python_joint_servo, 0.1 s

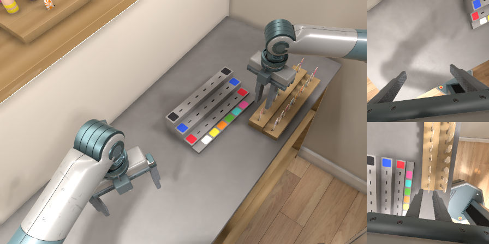R joints 52 33 -64 101 60 -96 -50, 585 -175 136, 1 3 -100, -95 -30 -2, 28. L joints 46 56 -52 125 70 -102 59, 471 315 213, 0 0 -100, 0 -100 0, 128. Torso joints 846. Base. Camera 123 288 952, 53 -21 -82, -47 -88 -8
right.servo_j([0.914, 0.585, -1.113, 1.758, 1.052, -1.681, -0.872])
right.gripper.move(0.028)
left.servo_j([0.795, 0.985, -0.907, 2.186, 1.228, -1.778, 1.025])
left.gripper.move(0.128)
torso.move(0.846)
base.move(0.000, 0.000, 0.000)

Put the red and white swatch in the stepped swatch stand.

right.servo_j([0.926, 0.572, -1.142, 1.739, 1.049, -1.689, -0.942])
